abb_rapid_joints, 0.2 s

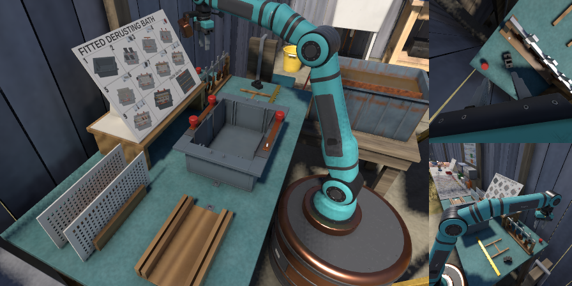R joints 10 20 64 0 95 -72, 846 -131 170, 0 0 -100, -89 46 0, 47. Base. Camera 147 934 639, 39 -65 -65, -86 -52 0
MoveAbsJ [9.5,20.5,64.1,0.0,95.3,-72.1], vmax, fine, tool0;
g_MoveTo 46.7;
Set_base [0.0,0.0,0.0];

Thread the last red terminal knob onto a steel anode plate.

MoveAbsJ [10.4,25.5,60.7,0.0,93.7,-88.0], vmax, fine, tool0;
Set_base [-0.1,-0.1,0.0];
